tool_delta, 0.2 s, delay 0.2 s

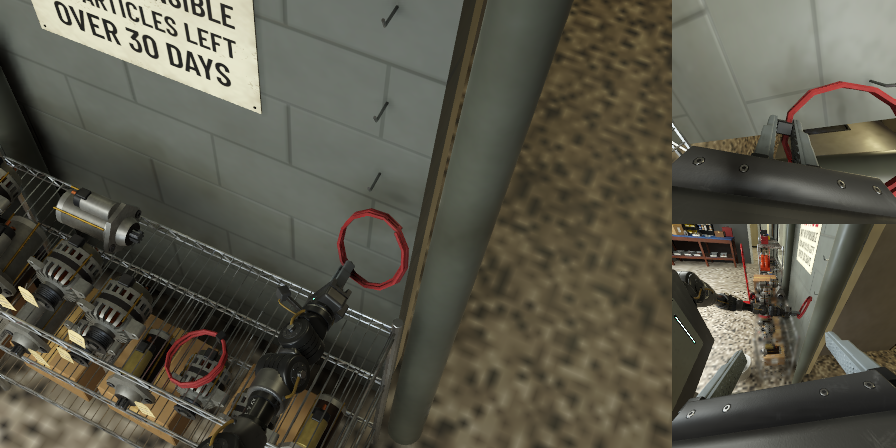R 551 1051 345, -75 38 54, 46 -28 84, 110. L 57 1460 854, 42 15 89, 47 -88 -8, 20. Camera 1620, 2 83 55, 100 -3 0

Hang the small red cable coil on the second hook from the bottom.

R500500499 L504521536496538456480
